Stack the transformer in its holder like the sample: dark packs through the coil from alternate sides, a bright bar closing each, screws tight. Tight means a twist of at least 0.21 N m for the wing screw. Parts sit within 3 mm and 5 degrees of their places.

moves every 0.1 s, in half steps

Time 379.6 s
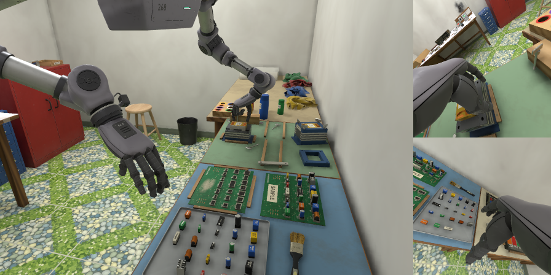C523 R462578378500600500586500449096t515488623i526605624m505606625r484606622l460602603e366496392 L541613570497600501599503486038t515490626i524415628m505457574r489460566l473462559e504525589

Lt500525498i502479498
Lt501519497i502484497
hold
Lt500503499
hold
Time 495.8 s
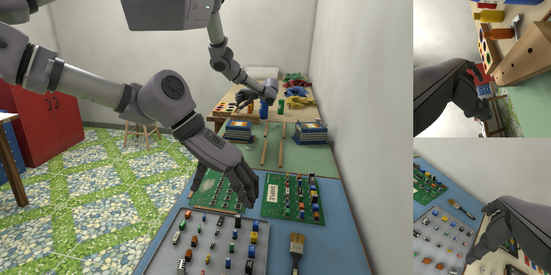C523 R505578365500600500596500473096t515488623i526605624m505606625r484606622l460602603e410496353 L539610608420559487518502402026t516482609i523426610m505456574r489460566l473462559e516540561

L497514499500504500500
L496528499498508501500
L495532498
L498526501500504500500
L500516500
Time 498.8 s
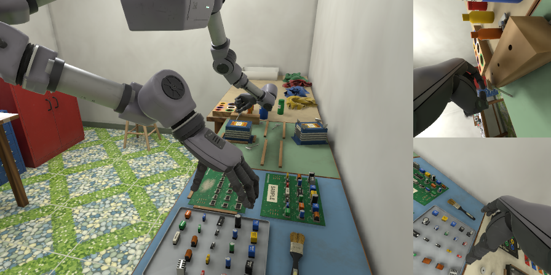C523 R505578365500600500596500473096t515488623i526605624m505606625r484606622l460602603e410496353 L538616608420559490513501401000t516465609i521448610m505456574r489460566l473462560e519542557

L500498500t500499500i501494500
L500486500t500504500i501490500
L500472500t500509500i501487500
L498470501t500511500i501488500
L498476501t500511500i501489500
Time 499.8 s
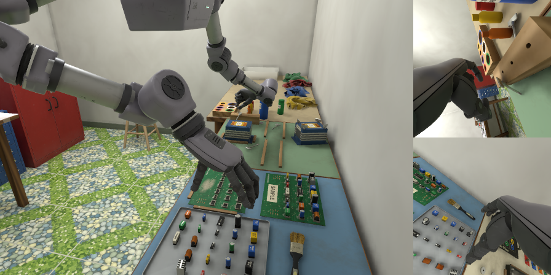C523 R505578365500600500596500473096t515488623i526605624m505606625r484606622l460602603e410496353 L538610608420559490513501401026t516482609i523425610m505456574r489460566l473462560e514540562

B502494504
B505482510
B508469518
B511459524
B514451528
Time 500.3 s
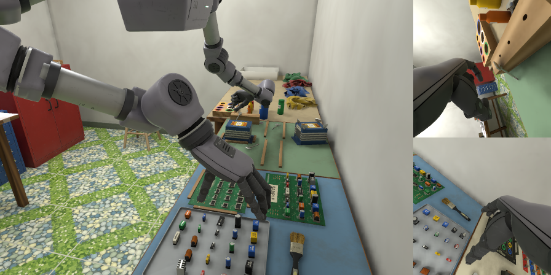C523 R510578355500600500597500478096t515488623i526605624m505606625r484606622l460602603e415496338 L531610599420559486518501402025t516481608i523425610m505456574r489460566l473462560e509540551

B517444533
B518441535
B518441535
B518441535
B516446531
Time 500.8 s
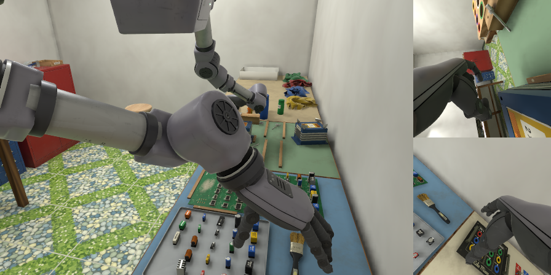C523 R526578326500600500600500490096t515488623i526605624m505606625r484606622l460602603e434496298 L515610571423559476531501405025t516481608i523425610m505456574r489460566l473462560e499540522

B514453528
B511463522
B507474516
B504486508
hold
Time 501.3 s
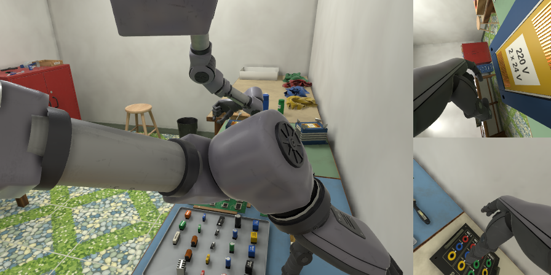C523 R537578311500600500600500498096t515488623i526605624m505606625r484606622l460602603e448496276 L507610554425559470538501407025t516481608i523425610m505456574r489460566l473462560e495540504

hold
hold
hold
hold
hold
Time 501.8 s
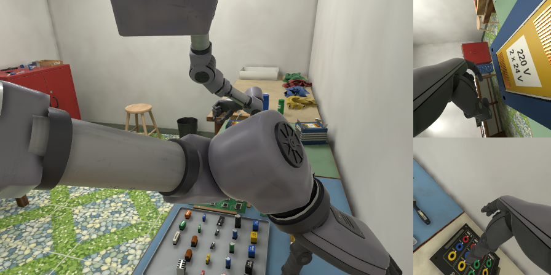C523 R537578312500600500600500498096t515488623i526605624m505606625r484606622l460602603e447496276 L507610555425559470538501407025t516481608i523425610m505456574r489460566l473462560e495540504

L507496495502498495500
L516492486506494487500
L522492479511490479500
L529494474515488471500
L537496467516484462500
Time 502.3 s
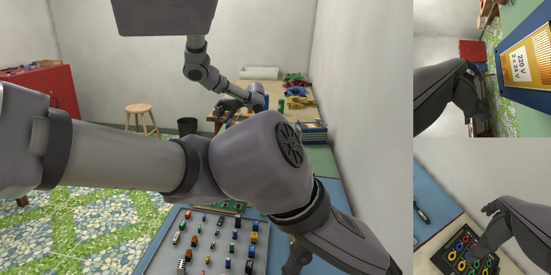C523 R537578312500600500600500498096t515488623i526605624m505606625r484606622l460602603e447496276 L512609550436572471543502410025t516481608i523425610m505456574r489460566l473462560e489538507

L543500461520480455500
L544502458525478452500
L545504454529476451500
L545508454532476452500
L545512454532476454500
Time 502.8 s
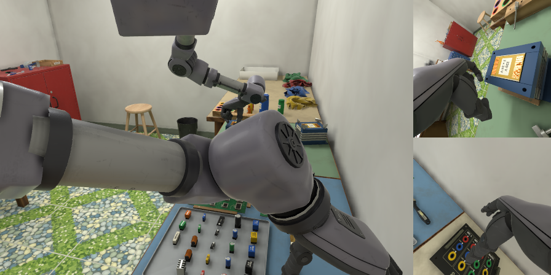C523 R537578312500600500600500498096t515488623i526605624m505606625r484606622l460602603e447496276 L526611539480597484561500421025t516481608i523425610m505456574r489460566l473462560e476534508

L544518452535478455500
L546522451537478457500
L546530451536478459500
L544536456534480464500
L536546465528486473500
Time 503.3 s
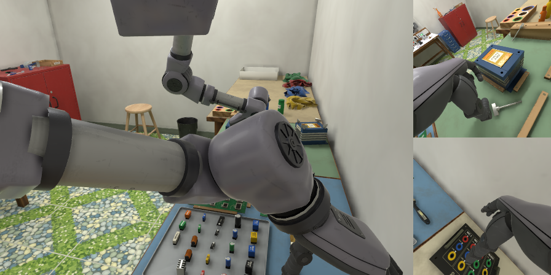C523 R537578311500600500600500498096t515488623i526605624m505606625r484606622l460602603e447496276 L540618527519597516575496434025t516481608i523425610m505456574r489460566l473462560e474546486

L526554473520490480500
L517550483510494488500
L508536493505498496500
L502518499
hold
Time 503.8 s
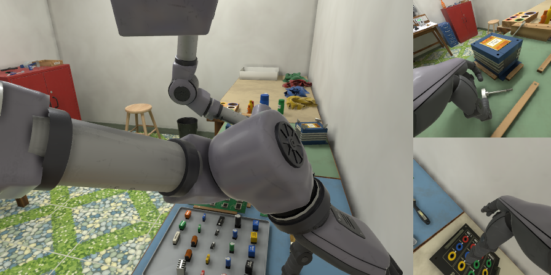C523 R537578312500600500600500498096t515488623i526605624m505606625r484606622l460602603e447496276 L544628524527592527578495438025t516481608i523425610m505456574r489460566l473462560e480551475

hold
hold
hold
L498514501499500498500
L498528501
L499532498
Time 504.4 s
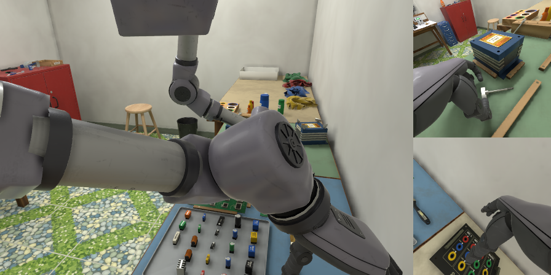C523 R537578312500600500600500498096t515488623i526605624m505606625r484606622l460602603e447496276 L544631524528592527578494438025t516481608i523425610m505456574r489460566l473462560e480551475

L501524497
L500512500
hold
hold
Lt500497500i500501501
Lt500494500i500504501
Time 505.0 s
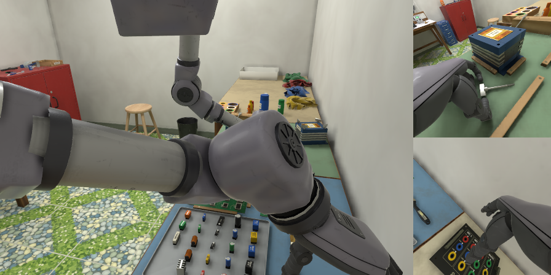C523 R537578312500600500600500498096t515488623i526605624m505606625r484606622l460602603e447496276 L544634524528592527578494438024t516481608i523426609m505456574r489460566l473462560e482552474

hold
Li500504500
Li500505500
hold
Lt500499501i500504501
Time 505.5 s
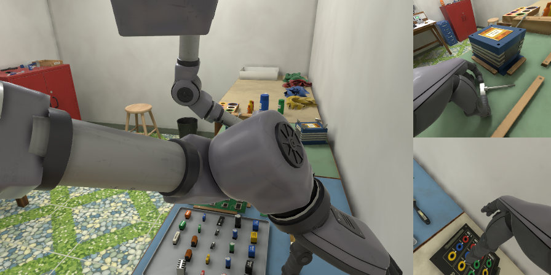C523 R537578312500600500600500498096t515488623i526605624m505606625r484606622l460602603e447496276 L544634524528592527578494438016t516475608i523432609m505456574r489460566l473462560e482552474

Lt500498501i500504501
Lt500501501i500500501
Lt500500499i500502499m500500499r500500499l500500499
Lt500497499i500504498m500500497r500500497l500500497
hold
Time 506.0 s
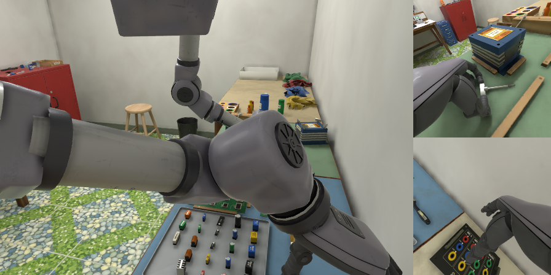C523 R537578312500600500600500498096t515488623i526605624m505606625r484606622l460602603e447496276 L544634524528592527578494438015t516475608i523433609m505456573r489460565l473462559e482552474

Lt500496499i500505499m500500497r500500497
Lm500500497r500500497l500500498
Lt500496499m500500497l500500498
Lm500500497r500500497l500500498
Lm500500497r500499497l500500498
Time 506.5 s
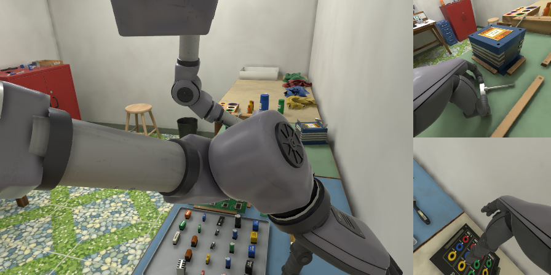C523 R537578312500600500600500498096t515488623i526605624m505606625r484606622l460602603e447496276 L544634524528592527578494438014t516474607i523434609m505456568r489460560l473462555e482552474

hold
L500492500m500500497r500499498l500499498
L500480500
L500476500t500498500i500503499m500499498r500499499l500499498
L500480500t500499500m500499500r500499500l500499499
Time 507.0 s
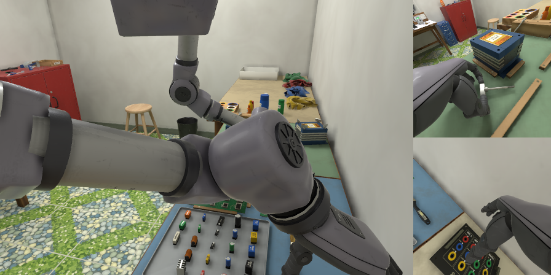C523 R537578312500600500600500498096t515488623i526605624m505606625r484606622l460602603e447496276 L544630523528592527578494438014t515474608i523434609m505456564r488458557l473461552e480551475

L500488500m500500502r500500502l500500501
Li500502499
Lm500501503l500501502
hold
L500498500
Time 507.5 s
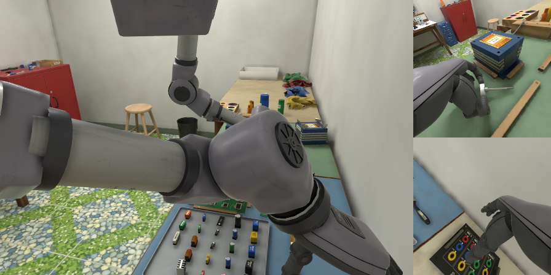C523 R537578312500600500600500498096t515488623i526605624m505606625r484606622l460602603e447496276 L544629523528592527578494438014t515475608i523434609m505456568r488459559l473462554e480551475

L501482502500502500500
L498462505499504503500
L495438515497512510500
L493422526495520515500
L490424536489530523500
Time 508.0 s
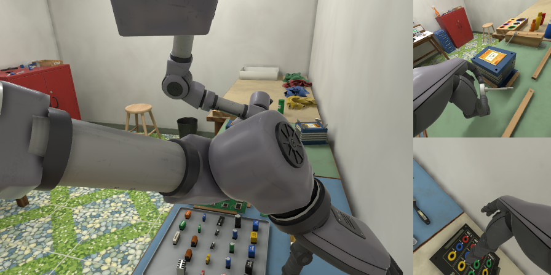C523 R537578311500600500600500498096t515488623i526605624m505606625r484606622l460602603e447496276 L543615527523595521571498429014t515475608i523434609m505456568r488459559l473462554e474548482

L488432543488540530500t501497499i500503499r500500501
L489444546487546535500i500504499m500500499r500499500
L489456545485548535500t501496499m500499498r500500499l500499499
L489462545488550536500
L489466545490550538500t501498499i500502499
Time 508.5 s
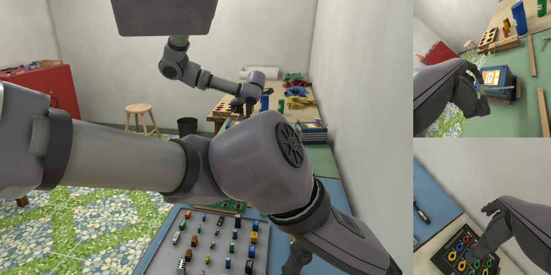C523 R537578312500600500600500498096t515488623i526605624m505606625r484606622l460602603e447496276 L538602539496600505532506405015t515475608i523435609m505455566r488458559l472461553e469536503

L489472540499548539500m500500501r500500501
L490474538506548538500t501497499l500500501
L490478536507548538500i500503499
L488480536509548537500t500496499m500500499r500500499l500501500
L488482536511548536500i499504499m500500498l500500499
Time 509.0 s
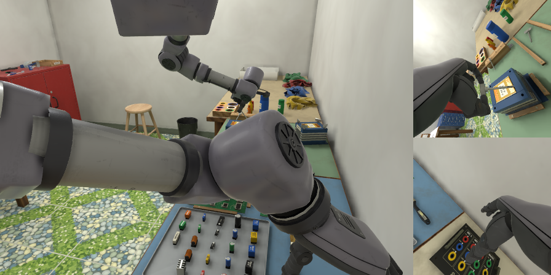C523 R537578312500600500600500498096t515488623i526605624m505606625r484606622l460602603e447496276 L534595550465592520483515403015t516475608i523434609m505456566r488458559l473461554e469529511

L487484535512548534500t501495498i500505498m500500497r500499498l500499498
L485484535520548531500r500499498l500499498
L483486534526548529500i500505498m500500498r500499498l500499498
L480492533527548526500t501495499
L483494534526546525500
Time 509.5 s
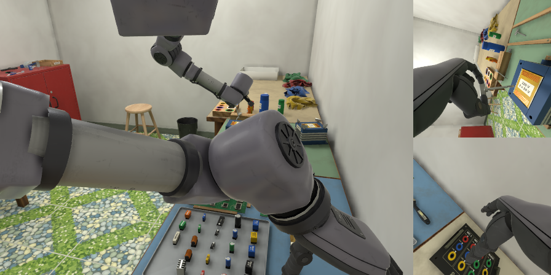C523 R537578311500600500600500498096t515488623i526605624m505606625r484606622l460602603e447496276 L530590561458572556437522425014t516474608i523435609m505456563r488457556l472460551e462524513

L483496534525544523500
L483502530521536518500
L486514524516528513500
L492522518510518509500i500504499
L495526510506510504500t500497499i500502500m500500501r500500501l500501501
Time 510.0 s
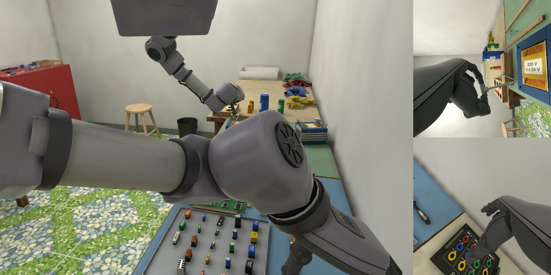C523 R537578312500600500600500498096t515488623i526605624m505606625r484606622l460602603e447496276 L527593568467556576417521449014t516474609i522436609m505456563r488457556l472460551e457521513

L499526503m500500503r500501502l500501502
L500516500r500501503
Lm500500503l500501502
hold
hold
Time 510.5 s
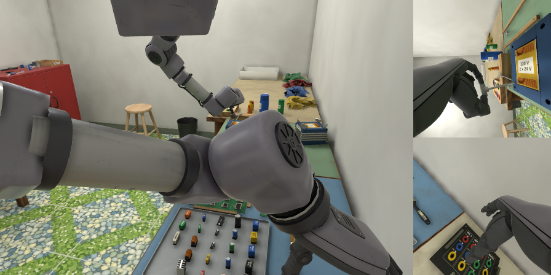C523 R537578312500600500600500498096t515488623i526605624m505606625r484606622l460602603e447496276 L527595569468556577416522449014t515474609i523435609m505456567r488458559l473461554e458524510

L500500500502500506500
L503500501504500511500
L504500501508500516500
L504502501511500519500
L503502501510500516500
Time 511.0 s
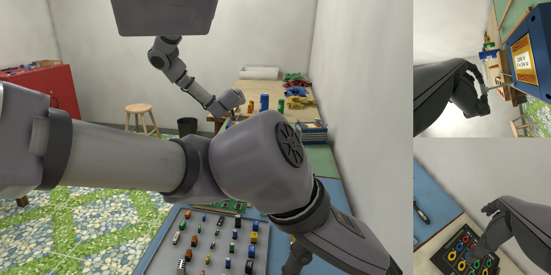C523 R537578311500600500600500498096t515488623i526605624m505606625r484606622l460602603e447496276 L528595569462546580414514451014t515474609i523435609m505456567r488458559l473461554e460527508

L503500501506500511500
hold
L500500500
hold
hold
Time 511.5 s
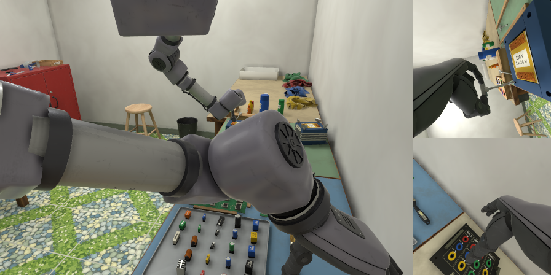C523 R537578312500600500600500498096t515488623i526605624m505606625r484606622l460602603e447496276 L528595569460543581414512451014t515474609i523435609m505456567r488458559l473461554e461529507

L501500497504500501500
L501500497508500504500
L501500496510500505500
L501500496512500504500
L501500496511500502500
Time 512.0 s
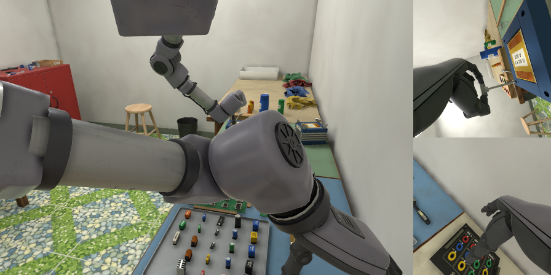C523 R537578312500600500600500498096t515488623i526605624m505606625r484606622l460602603e447496276 L528595568459535584413514452014t515474609i523435609m505456567r488458559l473461554e462532504

L501500497507500502500
L500500500
hold
hold
hold
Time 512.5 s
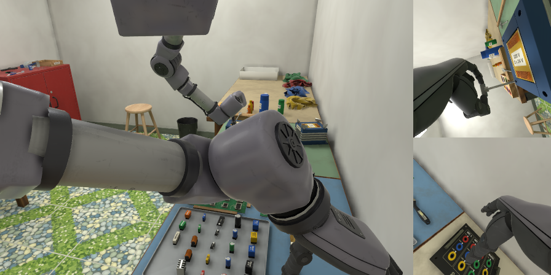C523 R537578312500600500600500498096t515488623i526605624m505606625r484606622l460602603e447496276 L528595568459533585413515452014t515474609i523435609m505456567r488458559l473461554e463533503

L500502500
L499504498
L499506498
L500506500
hold
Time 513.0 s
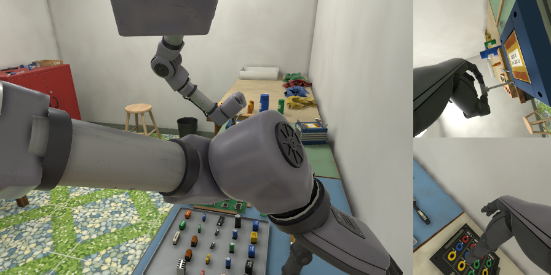C523 R537578312500600500600500498096t515488623i526605624m505606625r484606622l460602603e447496276 L528596568459533585413515452014t515474609i523435609m505456567r488458559l473461554e463534502

hold
hold
L500510500503500501500t501494498i500504499
L502518499504500505500m500500498r500500499l500499499
L502522499t501493497i499505499m500500497r500499498l500499498
L500520500r500499497
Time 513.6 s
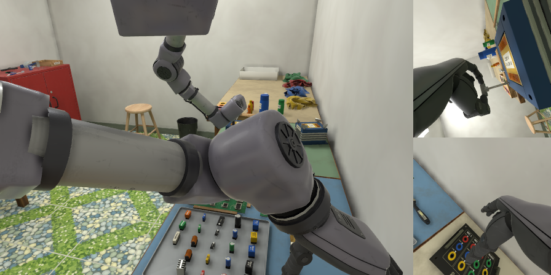C523 R537578311500600500600500498096t515488623i526605624m505606625r484606622l460602603e447496276 L528599568458530586413514453013t515474609i522435610m505456565r488458558l472461553e465536500

L498520501m500500498l500499498
L500516500
L502508499
hold
hold
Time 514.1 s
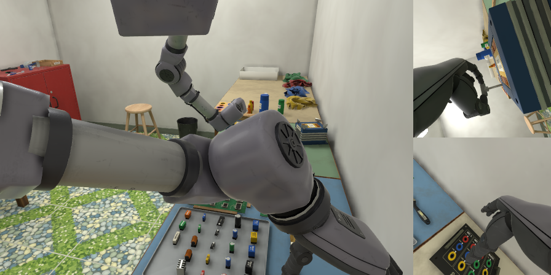C523 R537578312500600500600500498096t515488623i526605624m505606625r484606622l460602603e447496276 L528602568458530586413514453013t515474608i523435610m505456564r488457556l472460551e467538498

L500504500
L500508500
L500512500
L500512500
L500508500
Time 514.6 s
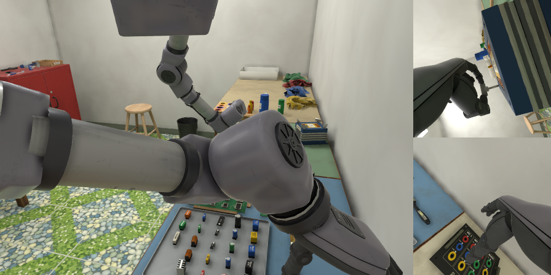C523 R537578312500600500600500498096t515488623i526605624m505606625r484606622l460602603e447496276 L528605568458530586413514453013t515474608i523435610m505456564r488457556l472460551e468539497

hold
hold
hold
L500504500
L500508500
L500512500
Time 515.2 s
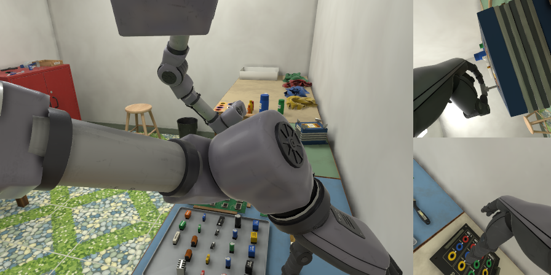C523 R537578312500600500600500498096t515488623i526605624m505606625r484606622l460602603e447496276 L528606568458530586413514453013t515474608i523435610m505456564r488457556l472460551e469540497

L502514499
hold
L500502500
hold
hold
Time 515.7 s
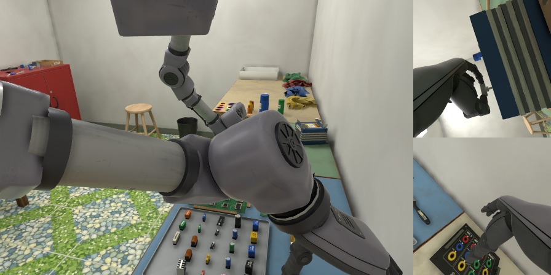C523 R537578312500600500600500498096t515488623i526605624m505606625r484606622l460602603e447496276 L528608568458530586413514453013t515474608i522435610m505456564r488457556l472460551e470541496

L500508500
L500514500
L502510499
L502504499
Lt503492498i500507497m500499499
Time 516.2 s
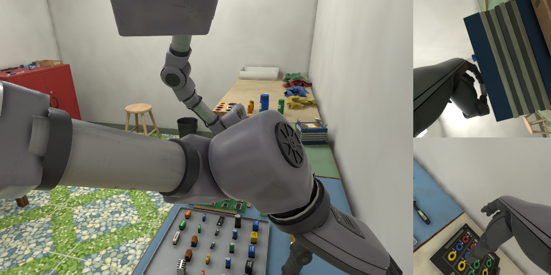C523 R537578312500600500600500498096t515488623i526605624m505606625r484606622l460602603e447496276 L528609568458530586413514453013t514474608i522435610m505456564r488457556l472460551e472542495

Lt503491497i499508496
Lt503493497i500506497
Lt501497499i500502500m500501500
Lt500500499i500499501m500501501
Lt500501500i500498501
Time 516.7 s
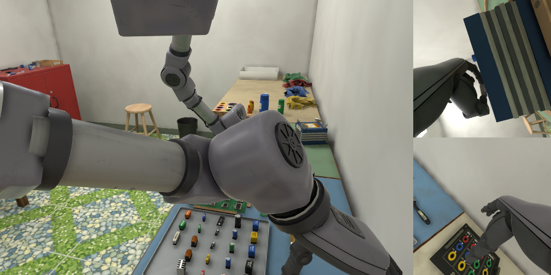C523 R537578312500600500600500498096t515488623i526605624m505606625r484606622l460602603e447496276 L528610568458530586413514453014t514474609i522435610m505455563r488457556l472460551e472542495

hold
Lt500502500i500498500
Lt500503500i500497500
Lt501507501i501493499m500501504r500502504l500501503
Lt501506500i501492499m500501507r500501505l501502505
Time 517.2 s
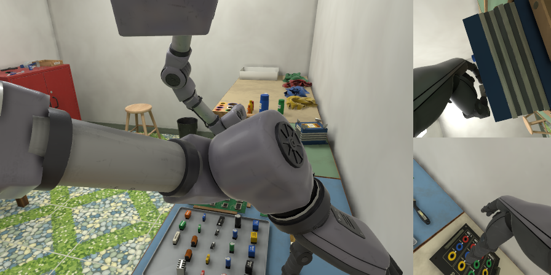C523 R537578312500600500600500498096t515488623i526605624m505606625r484606622l460602603e447496276 L528610568458530586413514453020t514478609i523431610m505456564r488458557l472460551e472542495

Lm500501507r500501505l501502506
Li500498500m500500506r500501505l500501505
Lt501500500m500500504r500501505
Ll500500502
hold
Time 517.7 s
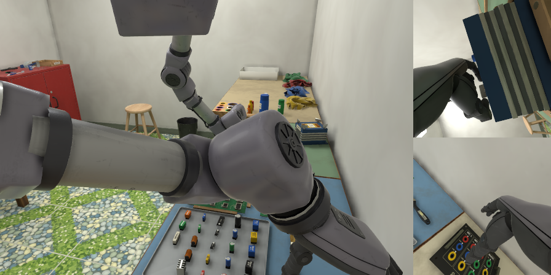C523 R537578312500600500600500498096t515488623i526605624m505606625r484606622l460602603e447496276 L528610568458530586413514453026t515482609i523426609m505457573r489460565l473462559e472542495

L500498500
L504492492
L508484486
L508480486
L504480492
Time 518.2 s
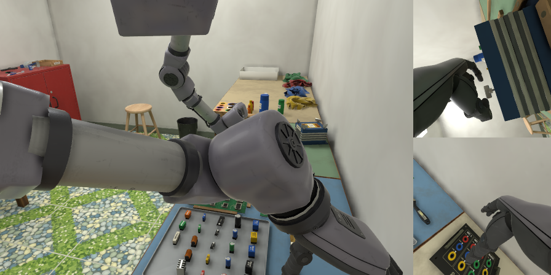C523 R537578311500600500600500498096t515488623i526605624m505606625r484606622l460602603e447496276 L529607566458531586413514453026t516482609i523426609m505457574r489460566l473462559e470541495

L501488496m500500501
hold
hold
hold
hold
hold
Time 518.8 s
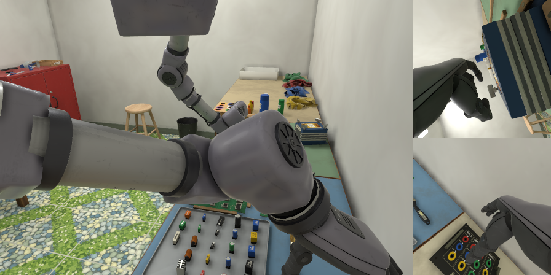C523 R537578312500600500600500498096t515488623i526605624m505606625r484606622l460602603e447496276 L529605565458530586413514453025t516482609i523426609m505457575r489460566l473462559e469540495

L503494501495496498500t500495500i500503500
L506488504491492493500t500494500i500505500
L511488507485488488500
L513490506477484483500i500505500
L517492506470478477500i500505500
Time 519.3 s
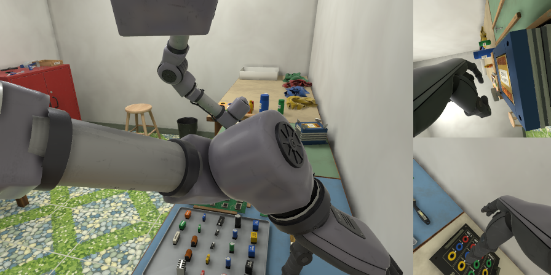C523 R537578312500600500600500498096t515488623i526605624m505606625r484606622l460602603e447496276 L532604566454548575420515441016t516476609i523432609m505457575r489460566l473462559e469539499

L517494506468474471500t500499500
L519496506469474469500t500498500
L517498506472476470500t500497500i500501500
L515500505475478473500t500498500
L510502505482482479500t500498499i500503499m500500499
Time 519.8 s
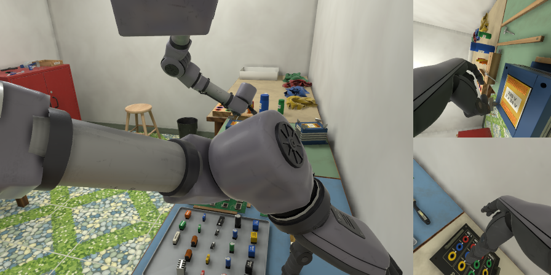C523 R537578312500600500600500498096t515488623i526605624m505606625r484606622l460602603e447496276 L536604566456575550438515423012t516473609i523435609m505457575r489460566l473462559e471534507

L508502504488488485500t499500500i500501500m500499500
L505504502495494491500t500500499i500501500
Lt500499500i500499500
Lt500499500i500499500
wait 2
B500504497
